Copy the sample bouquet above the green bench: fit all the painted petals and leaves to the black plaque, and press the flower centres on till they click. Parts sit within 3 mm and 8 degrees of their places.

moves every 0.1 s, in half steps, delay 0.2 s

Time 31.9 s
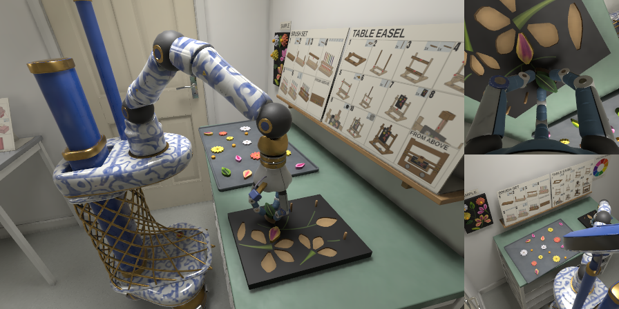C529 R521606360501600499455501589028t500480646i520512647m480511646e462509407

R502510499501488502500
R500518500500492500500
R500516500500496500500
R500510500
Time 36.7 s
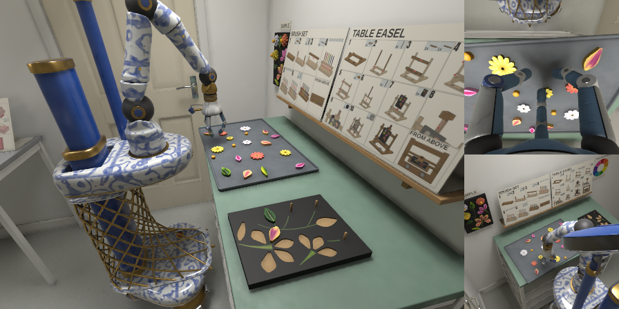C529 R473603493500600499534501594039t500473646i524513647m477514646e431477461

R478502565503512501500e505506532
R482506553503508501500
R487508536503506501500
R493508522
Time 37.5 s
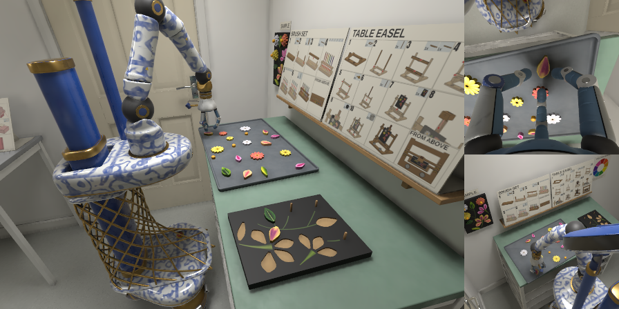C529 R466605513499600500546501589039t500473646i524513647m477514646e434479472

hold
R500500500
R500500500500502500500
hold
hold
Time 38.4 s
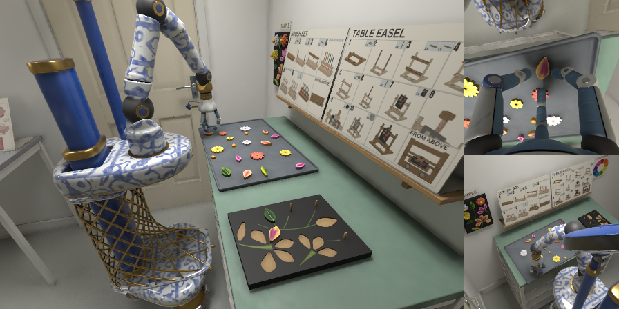C529 R466607513499600500547501588039t500473646i524513647m477514646e435480473

R502524499
R500518500
R500510500
hold
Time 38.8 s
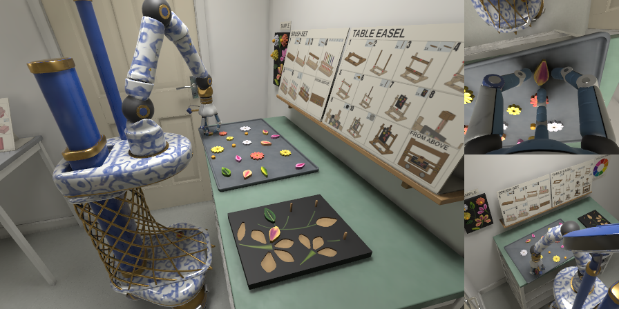C529 R466612514500600499548500588039t500473646i524513647m477514646e438482477

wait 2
Rt500504500i495498500m504498500
hold
Rt500504500i495497500m504498500
Rt500504500i495497500m504498500
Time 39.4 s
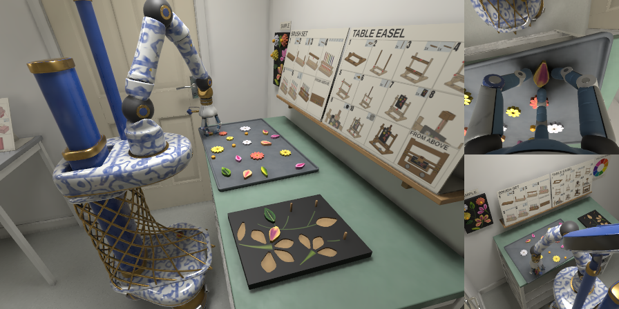C529 R466613514500600499548500588037t500474646i523513647m477513646e438482477

Rt500505500i495497500m504498500
Rt500499500i500500499m504497500
Rt500503499i495497498m503498499
hold
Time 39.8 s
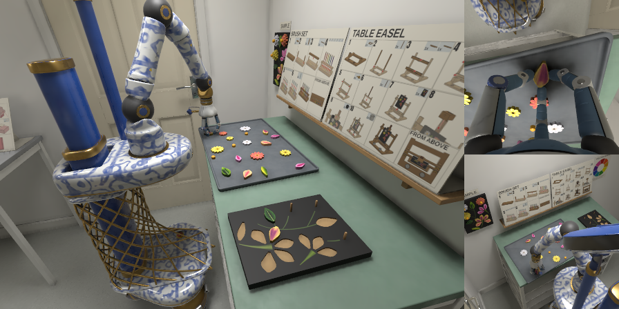C529 R466613514500600499548500588028t500478647i519511648m482511647e438482477

Rm501500499
Ri497496498
Ri499495498m500499499
hold
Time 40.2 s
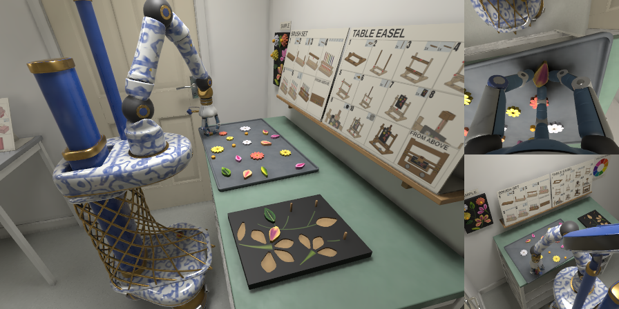C529 R466613514500600499548500588026t500477647i517512647m483510646e438482477

hold
R499486498
R501470496
R506460481500502500500
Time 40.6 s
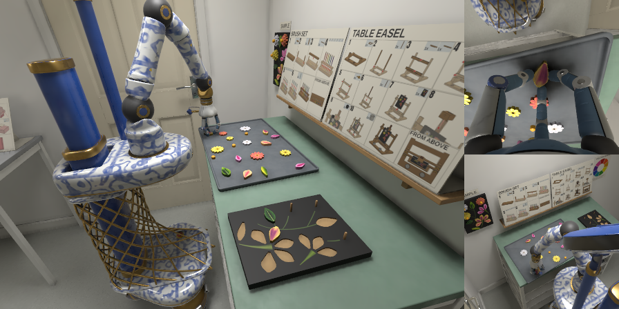C529 R466613514500600499548500588026t500477647i518511646m483510646e438482477

R512458462499504503500
R519466438499508503500
R525478419500510500500
R529490403499510498500
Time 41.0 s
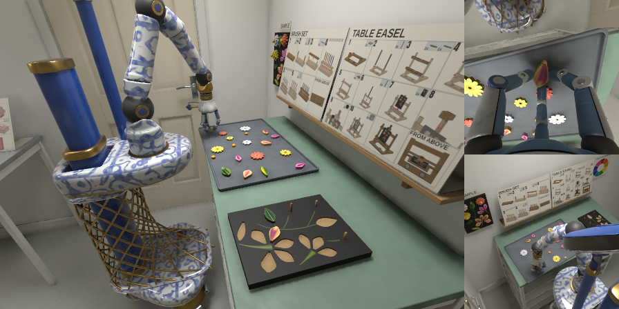C529 R467605509500600499549501587026t500477647i518511646m483510646e434479470

R533498395498510501500t500504498i498496499m499499500
R534500393498510501500
R534500393497512499500
R531500400497512499500
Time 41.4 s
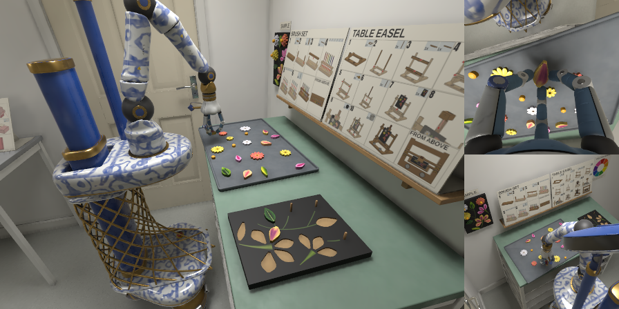C529 R474602489499600500556500583027t500477647i518511646m483510646e430476461

R530500409498510501500
R527500419498508501500
R522502429497506499500
R519506440497506499500
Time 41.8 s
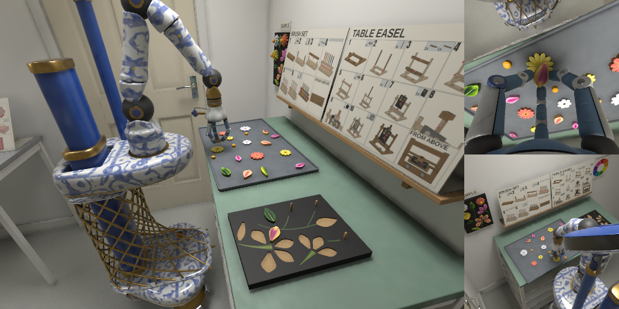C529 R480602467499600500562500578027t500477647i518511647m482510646e430476456

R517508452497506499500
R511510466
R505514479
R503510490
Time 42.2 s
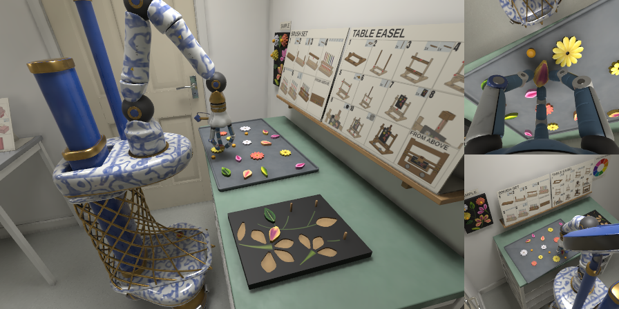C529 R485603454499600500566501575027t500477647i518511647m482510646e433476453

R501504497500502500500
hold
hold
hold
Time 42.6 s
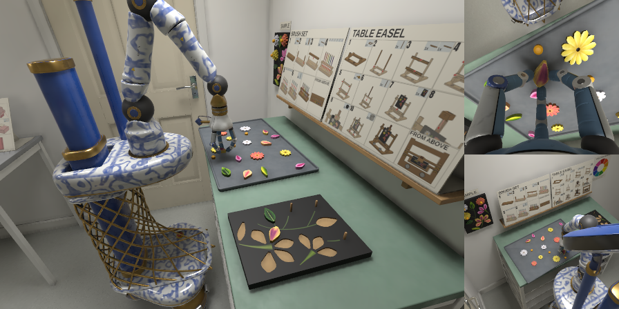C529 R485605451499600499566501575027t500477647i518511647m482510646e436477453

B500494500
B500484500
B500472500
B500463500
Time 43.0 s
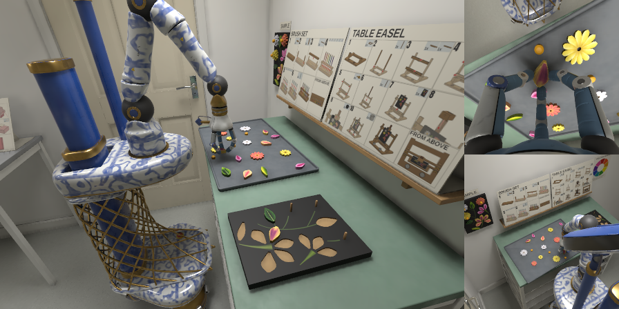C529 R486605450500600499567501575027t500477647i518511647m482510646e436477452

B501456500
B501451500
B500449501
B500450501
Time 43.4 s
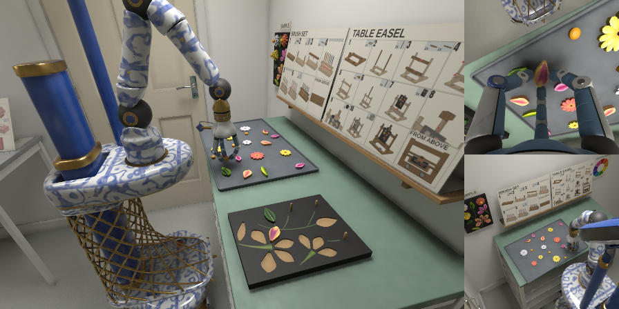C529 R489605433500600499567501575027t500477647i518511647m482510646e439477437

B500454500
B500461500
B500470500
R499498503 B500481500
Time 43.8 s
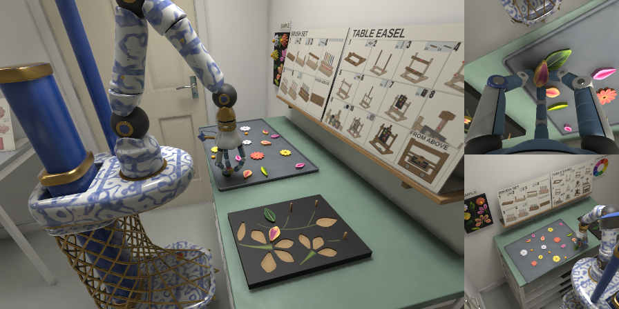C529 R493605412499600500567501575027t500477647i518511647m482510646e443477416

Rm501500501
hold
hold
hold
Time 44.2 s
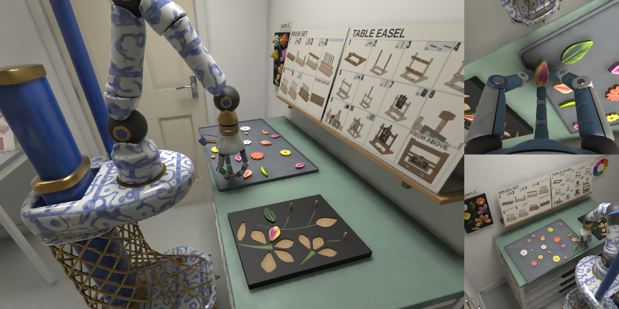C529 R495605406499600500567501575027t500477647i518511647m482510646e445477407

hold
hold
R503490490
R509482478500502500500
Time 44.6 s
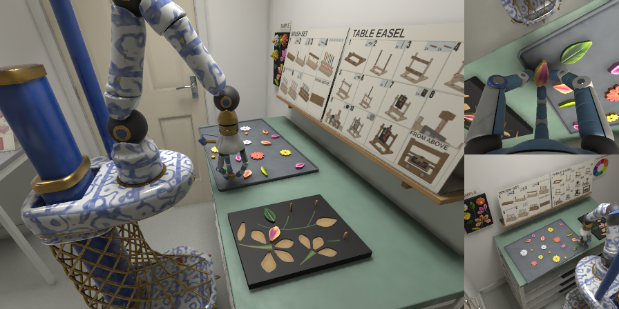C529 R495605406500600499567501575027t500477647i518511647m482510647e445477407

R517486458500504500500
R526492440500506500500
R534496420500510500500
R539498406500512500500
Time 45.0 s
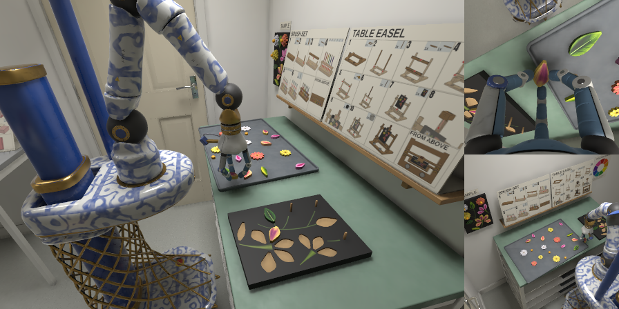C529 R497602399499600500568501573027t500477647i518511647m482510647e444477406

R542498396500510500500
R546498390497512499500
R546498389497512499500
R545500387497512499500
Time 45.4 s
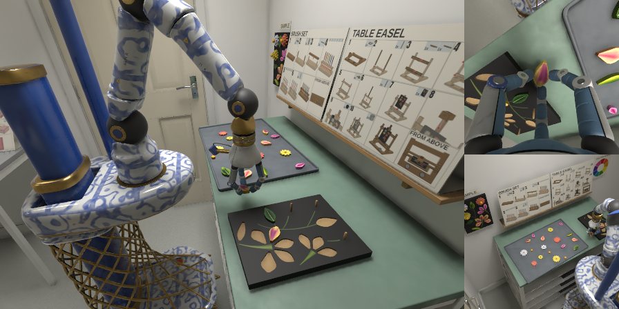C529 R506602378499600501574500567027t500477647i518511647m482510647e452480400

R544500391497512499500
R543500398499512498500m501499499
R540500408499510498500
R534500416497508499500
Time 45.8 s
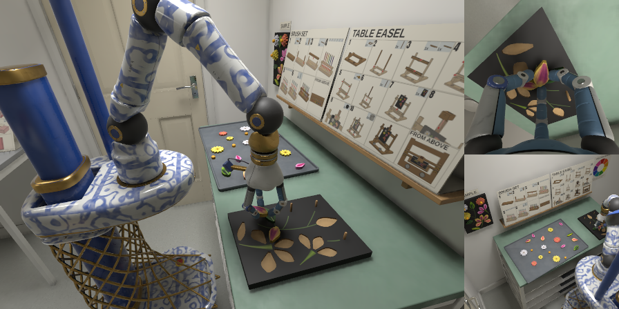C529 R516602354499600500580501560027t500477647i518511647m482510647e462486390

R529502431497508499500
R524506443499506498500
R518510455499504498500
R513512470497504499500
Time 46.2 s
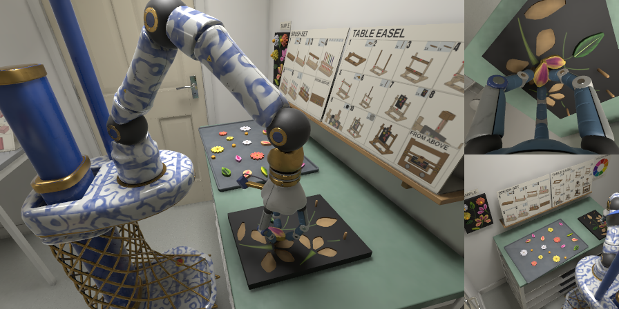C529 R523602337499600500583501555027t500477647i518511647m483510646e469494381

R507510485
R504508494
R501506497
R500504500
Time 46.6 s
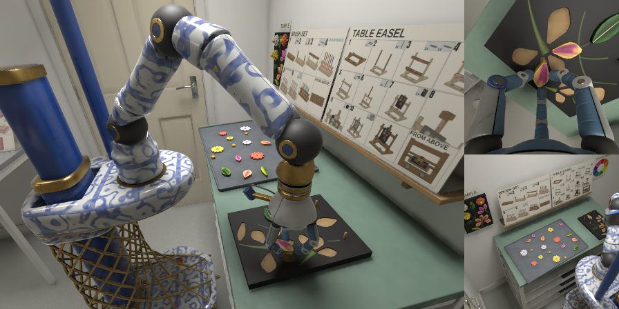C529 R525605331499600499585501553027t500477647i518511647m483510646e473499377

hold
R501502502
hold
hold
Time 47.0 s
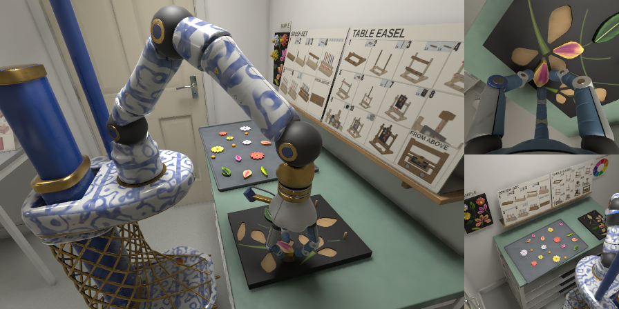C529 R526606331499600499585501553027t500477647i518511647m483510646e473499377

hold
R499506498502496499500
R501512497502492499500
R503514497
R502514499
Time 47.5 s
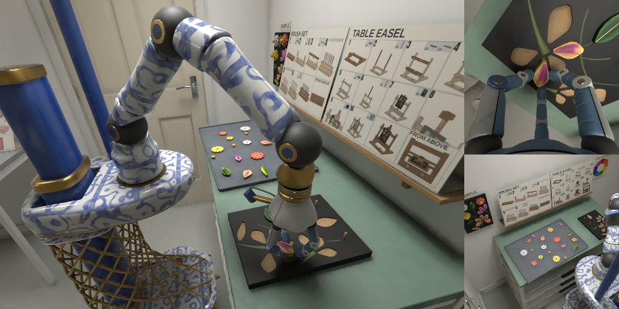C529 R526606331500600500584500554027t500477647i518511647m483510646e473500376

R500510500
R500506500
hold
R500502500
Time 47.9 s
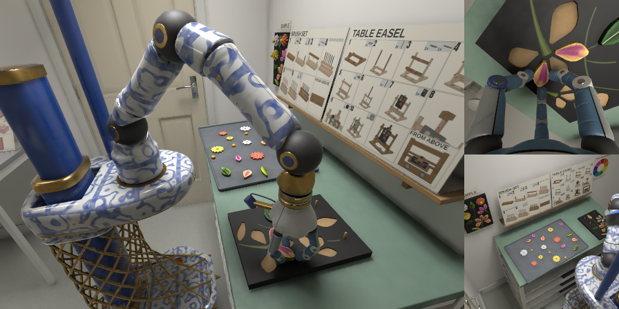C529 R526610331500600500583500556027t500477647i518511647m483510646e474501375

hold
hold
hold
Rt500502499i498498499
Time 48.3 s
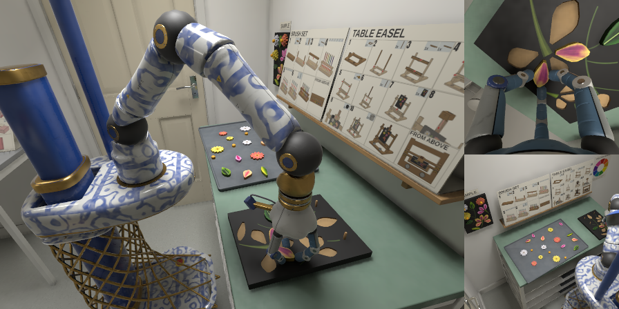C529 R526610331500600500583500556027t500477647i518511647m483510646e474501375

Rt500501500i499500500m501500500
Rt500499500i501500500m499501500
Rt500498500i502501500m498501500
R500502500t500498500i503501500m497501500
Rt500498500i503501500m497501500
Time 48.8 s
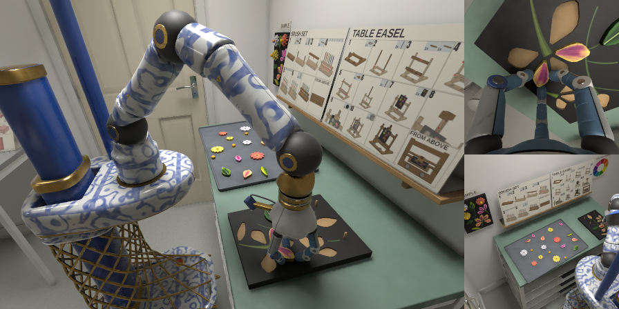C529 R526610331500600500583500556028t500476647i518511647m483510646e474501375

Rt500498500i503501500
Rt500497500
hold
hold
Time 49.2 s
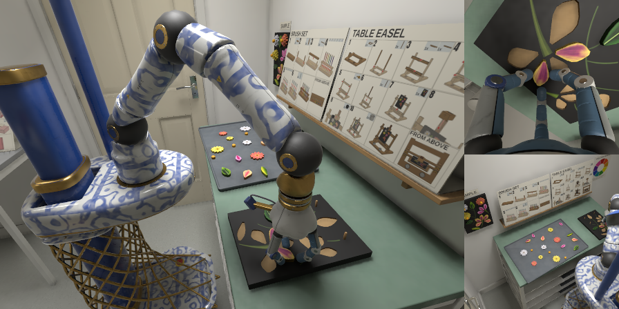C529 R526610331500600500583500556032t500475646i521512646m480512646e474501375

hold
R499484503
R499468509
R504458528t500501500m499501500
R507460550t500502500
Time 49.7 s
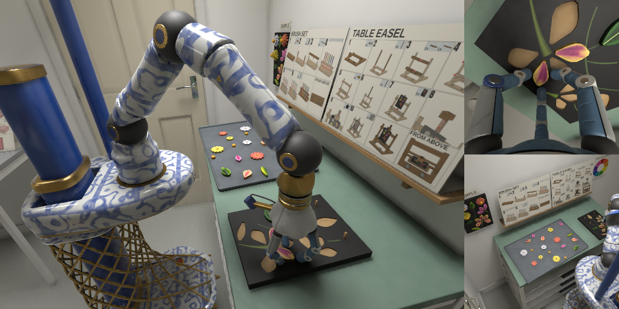C529 R526609331500600500583500556035t500473646i522513647m479512646e474501375

R511472579m499501500
R512484602501502502500
R513494616
R515498622500502500500
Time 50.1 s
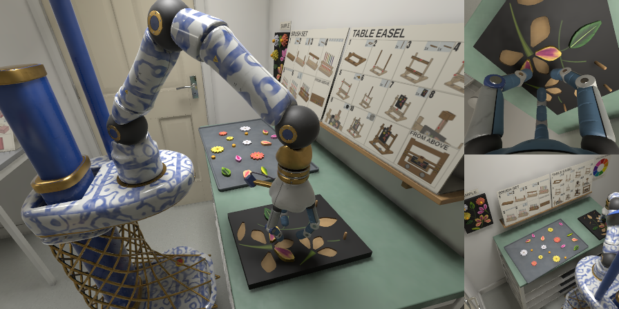C529 R527601342500600500583500556035t500474646i522513647m478513646e471495383

R516500624500504500500
R516500624
R514500624503502501500
R514500624
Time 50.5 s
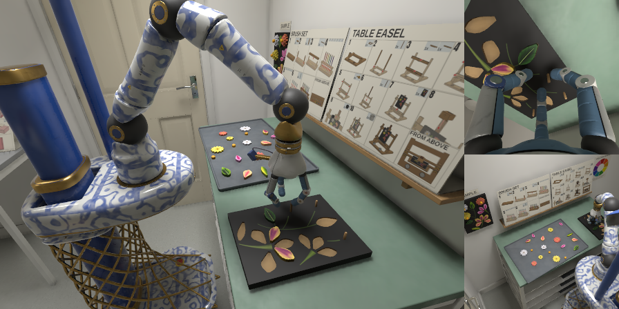C529 R531600372500600499584501554035t500474646i522513647m478513646e469489398

R514500624503502501500e503500556
R516500624
R516500624502502499500
R515500622
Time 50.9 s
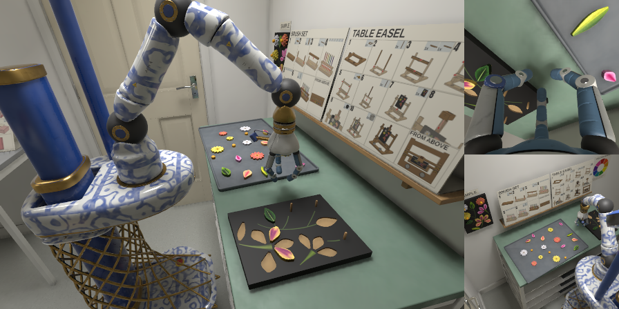C529 R534600395499600499585501553035t500474646i522513647m478513646e469489407

R513498623500502500500
R514498624
R515500622502502499500
R515500622502504499500
